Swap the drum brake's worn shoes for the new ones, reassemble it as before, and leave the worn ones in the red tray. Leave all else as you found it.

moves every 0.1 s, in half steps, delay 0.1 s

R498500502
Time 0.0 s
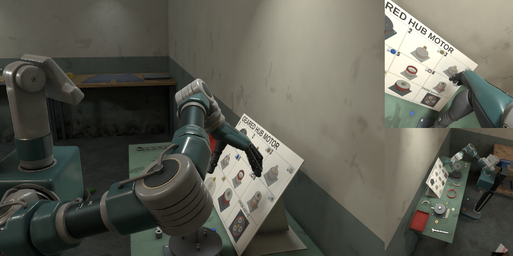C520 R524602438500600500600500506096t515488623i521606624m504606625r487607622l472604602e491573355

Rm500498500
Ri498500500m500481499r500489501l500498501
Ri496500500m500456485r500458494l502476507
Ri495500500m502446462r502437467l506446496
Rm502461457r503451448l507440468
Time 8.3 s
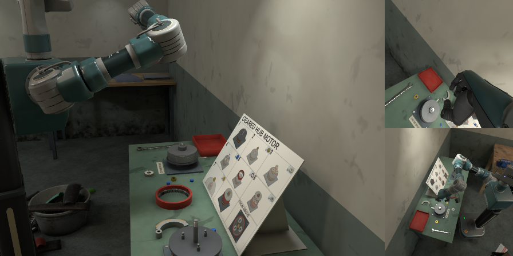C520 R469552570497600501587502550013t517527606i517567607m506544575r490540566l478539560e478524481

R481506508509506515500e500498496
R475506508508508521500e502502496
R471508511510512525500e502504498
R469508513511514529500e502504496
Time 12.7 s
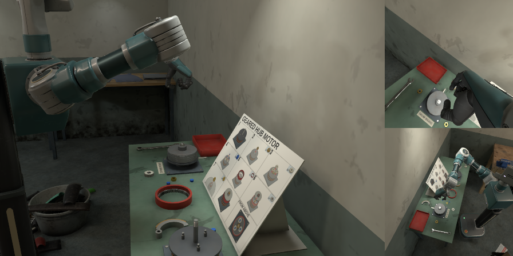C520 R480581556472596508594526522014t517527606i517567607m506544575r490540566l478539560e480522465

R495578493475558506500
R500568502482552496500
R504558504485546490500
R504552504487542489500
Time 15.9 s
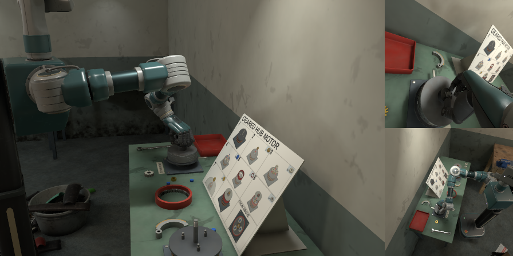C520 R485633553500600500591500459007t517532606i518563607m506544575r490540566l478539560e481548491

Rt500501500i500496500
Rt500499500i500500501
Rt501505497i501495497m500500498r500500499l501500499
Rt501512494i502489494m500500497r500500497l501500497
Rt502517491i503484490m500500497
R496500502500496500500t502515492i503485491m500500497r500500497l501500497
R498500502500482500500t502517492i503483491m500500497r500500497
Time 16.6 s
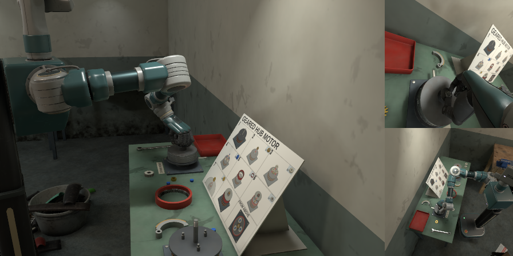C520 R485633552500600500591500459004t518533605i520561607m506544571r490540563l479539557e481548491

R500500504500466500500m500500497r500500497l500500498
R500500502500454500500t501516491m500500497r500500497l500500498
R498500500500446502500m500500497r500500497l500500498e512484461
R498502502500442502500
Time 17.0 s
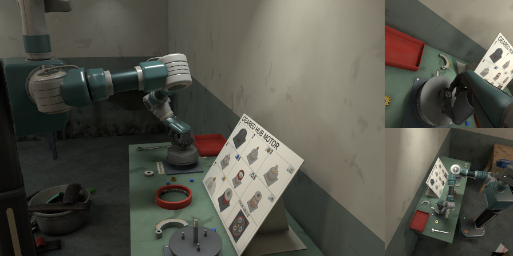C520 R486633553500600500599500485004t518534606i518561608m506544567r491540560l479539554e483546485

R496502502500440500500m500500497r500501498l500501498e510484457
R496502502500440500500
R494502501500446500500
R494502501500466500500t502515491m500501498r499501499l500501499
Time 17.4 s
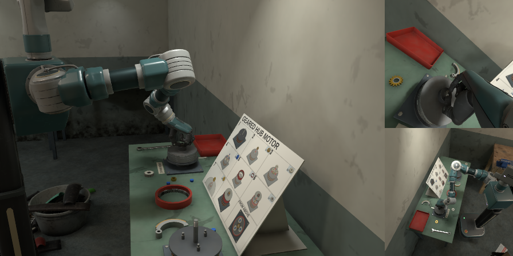C520 R487633553500600500596500528004t518534606i518561608m506544564r491541558l479540552e485543476

R492502501
hold
Rr500501499l500501499
R492502501500494502500t501514492i503485491
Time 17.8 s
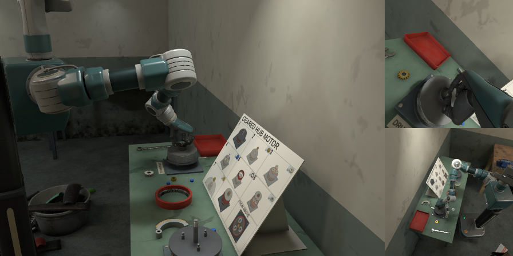C520 R487633553501600500593499537004t518534606i518561608m506545563r490542557l478541551e485543474

R496500504500472502500t501511494i503486493r500502499e502492482
R497500508500446500500t500510495i501488493
R495502508500420500500t501509496i499489494e508508440
R495502506500404500500t502508496
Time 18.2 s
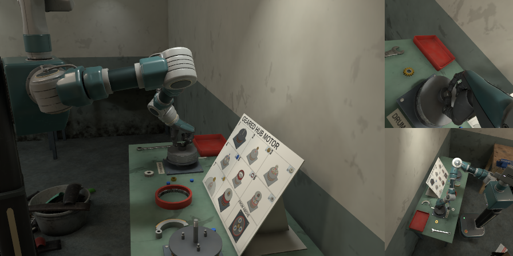C520 R487633553500600500579500562004t517533606i518561608m506545562r490543556l478542550e486542466

R496502504500416500500i502490495
R494502503500436500500t501507496
R492502503498446502500t500507497i502491495
R490502501498448502500
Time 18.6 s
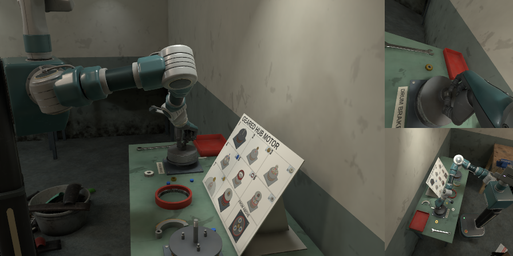C520 R488633554500600500533500594005t518533606i518561607m506545562r490543556l478542550e485535464

R494502499500460500500e479446550
R496500500500474498500
R494500501500480498500t502509496i502490495
R494500499500482500500
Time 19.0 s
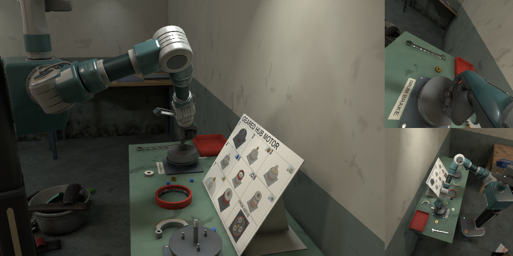C520 R487633554500600500507500600005t517533606i518561607m506545562r490543556l478542550e483531468

R494500499500482500500
R494500499500482500500
R494500499500482500500e511558467
R494502499500482500500
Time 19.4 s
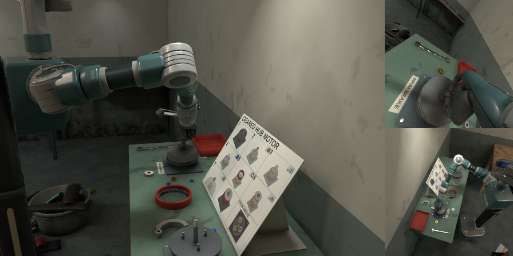C520 R487633554500600500493500600005t517533606i519561607m506545562r490543556l478542550e486542460

R494502499498480500500e506550478
R494500499498480500500
R494502497498482500500t501508497e503544488
R496502500498474500500
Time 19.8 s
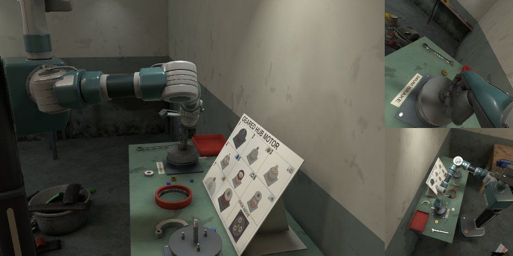C520 R487633555500600500479500598005t517533606i519561608m506545562r490543556l478542550e487551457

R496502500498446500500
R496502498498422500500e498586524
R496502498500406502500
R494502497500396502500e490542581
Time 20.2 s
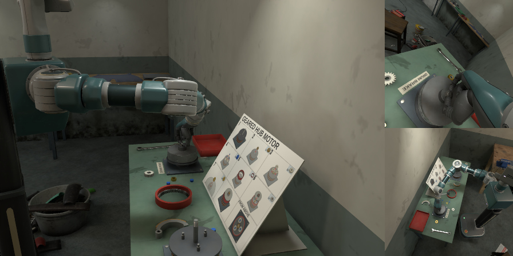C520 R487633555500600500439500579004t517534606i519561608m506545562r490543556l478542550e487565462

R494502497498392500500
R494502497498392498500
R494502495498392500500e471498614
R497502494498392500500
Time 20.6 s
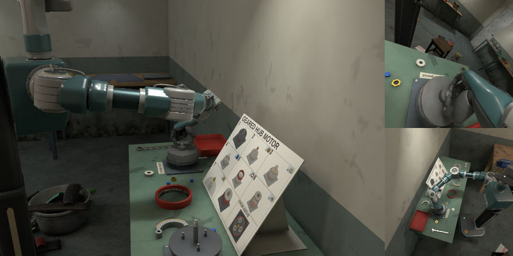C520 R486633556500600501401500512005t517533606i519561608m506545562r490543556l478542550e483567484

R497500494498392498500e464488601
R499500494498392498500
R501500494498392498500
R501500494498396498500e476480544
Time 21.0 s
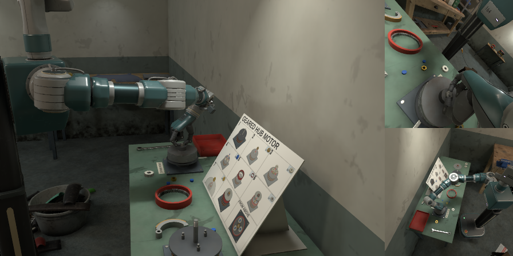C520 R485633555499600501423500437005t517533606i519560607m506545562r490543556l478542550e476565501

R500500496498428498500
Rt503508497i501491496
hold
hold
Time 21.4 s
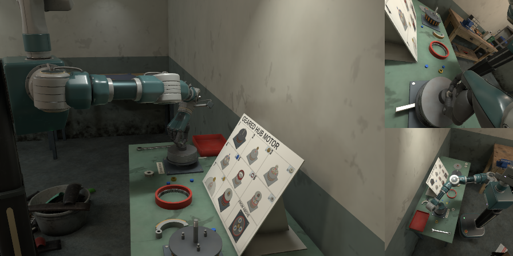C520 R485633555500600500455499411005t517533606i519560607m506545562r490543556l478542550e475563504

Rt501505498i500495497
Rt500501500i500499500
R502498498502500500500t500499500i501501500
Rt500498500i501502500
Rt500498500i500502500
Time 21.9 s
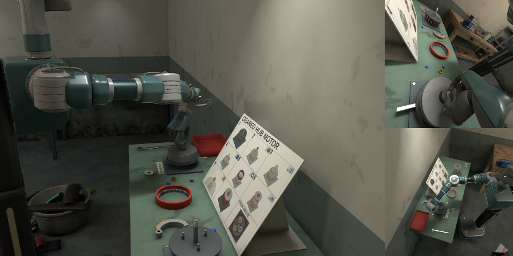C520 R486633555499600500456500410006t517532607i519562608m506545562r490543556l478542550e475563504

Rt500497500i500502500
Rt500496500i499504500m500499503r500498502l500499502
R496500500m500499506r500499504l500499503
Rm500500507r500498507l501498506
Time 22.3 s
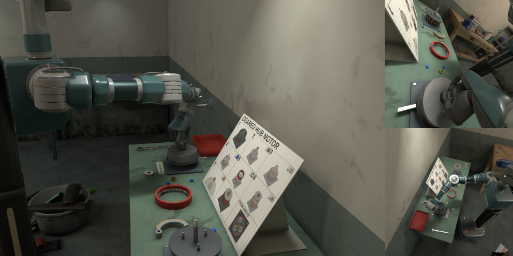C520 R486633554499600500455500410012t518528607i518565608m506544564r490542557l478541551e475562504

Ri499501500m500500506l501499503
Ri499501500m500500505r500500503l500500502
Rm500500504r500500502l500500502
R496498500r500500502
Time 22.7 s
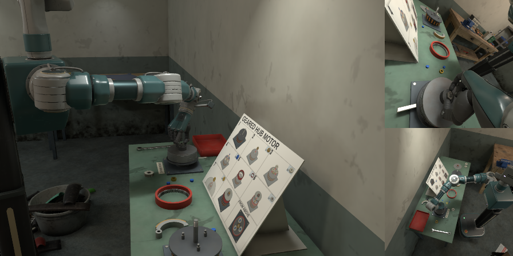C520 R486633554499600500455500410013t518527607i517567607m506544572r490541563l478540556e475562504

Ri500501501
R496498502500518498500r500500502l500500502
R494498501500560498500r500499501
R494498499500598500500r500499501e517518468
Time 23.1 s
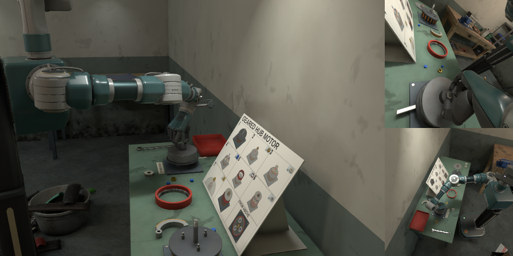C520 R485632555500600500439500421014t518527607i517568608m506544574r490541566l478540559e476564502

R498498500500612500500l501499501
R500500500500614500500e533512431
R500500500502612500500
R502498500502614500500i500499499e534504397
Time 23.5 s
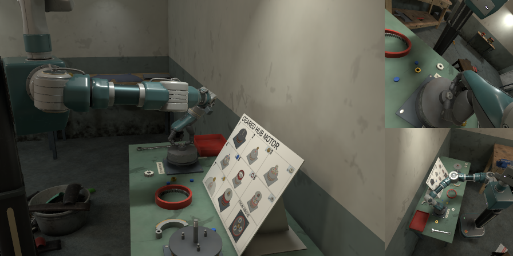C520 R486633555500600500400500493014t517527607i517568608m506544574r490540566l479539560e482566487

R502498500502614500500
R502498498502614498500e523490392
R500498498502614498500
R498498500502606500500e507470412
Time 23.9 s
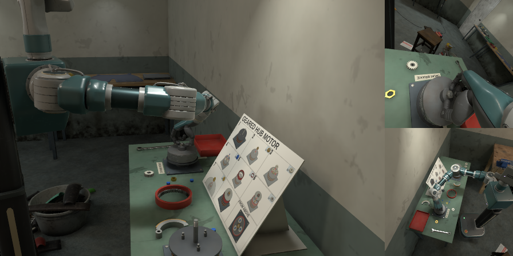C520 R487632554501600499429501570014t517527607i517567607m506544574r490540566l479539560e487564464

R496498500504586500500
R496498502502570500500e501456466
R496500502500564500500e499432490
R498498500500556500500
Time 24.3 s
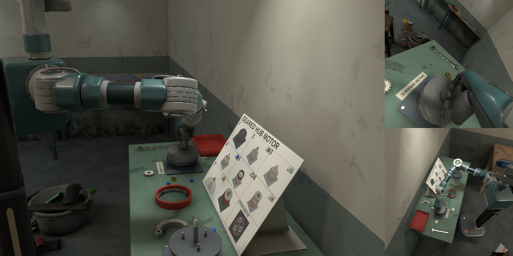C520 R487633554500600499479501598014t517527607i517567607m506544574r490540566l479539560e487553456

R496496500500550500500
R496498498500546500500e495458510
R494500499500546500500e501502494
R496502500500546500500e506542482
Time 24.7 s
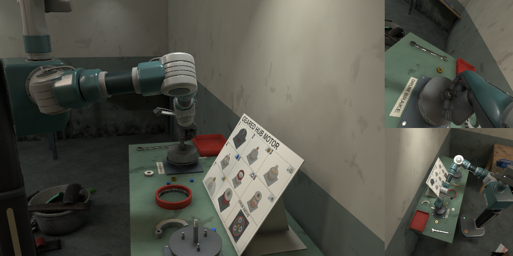C520 R486632554500600499514501599014t517527607i517567607m506544574r490540566l479539560e487545457

R498500500500560500500e505578474
R500500498500580498500
R500498498500596498500
R498496502500606498500i500501501e499554550
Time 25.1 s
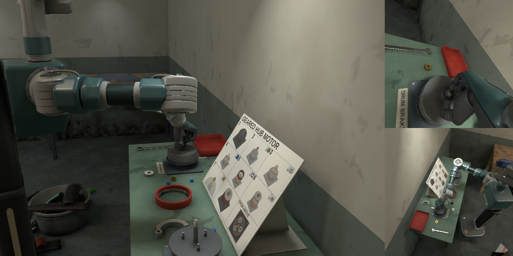C520 R487632553499600500564501577014t517527607i517567607m506544574r490540566l479539560e487558456

R496500502500612498500
R496502502500614498500e491534590
R496500502498614500500e486516599
R494498501498614500500e478518602
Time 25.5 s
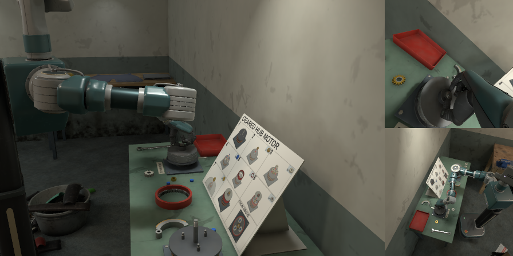C520 R487632553499600501600501503014t517527607i517567608m506544574r490540566l479539560e486566474

R492500501498612500500e474500600
R492502501498612500500e473484590
R494498501498606500500t500505500i500495500e472484582
R496498502498588500500e476496558
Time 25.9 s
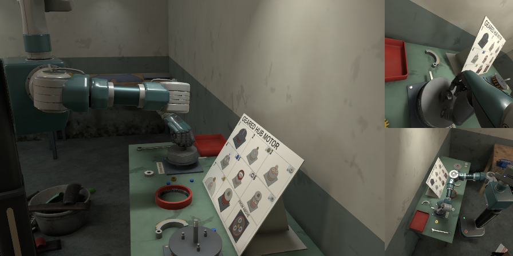C520 R486633554500600501570500429012t517528607i517566608m506544574r490540566l479539560e481565492

R496498502498562500500i501495500
R496500500500530500500t500498499i500499499
R498500500500508500500t500500499i500498499m500500499r500500499l500500499
Rt501505498i501495498m500500497r500500497l500500497
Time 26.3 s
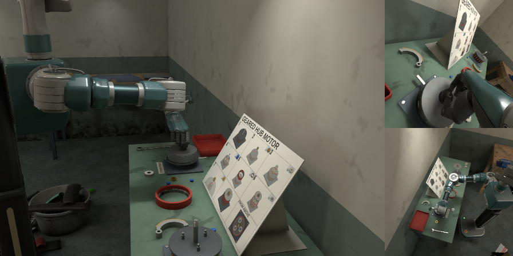C520 R486633554500600500547500412009t517529606i518562607m506544574r490540566l479539559e478566497

R498500500500490500500t501508497i501493497l501500497
R498500500500464500500m500500497r500500497
R500500498500436500500t500507497i501493497m500500497r500500497l501501497
R500500498500410500500m500500497r500500497e522462456
